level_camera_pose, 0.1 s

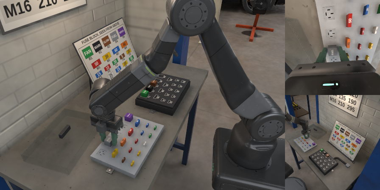R -133 634 601, 0 100 0, 90 0 -44, 40. Base. Camera 653, 0 58 82, 100 1 0
R467658400500600500590500456040 B500500500

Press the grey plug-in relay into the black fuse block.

R467658400500600500590500456000
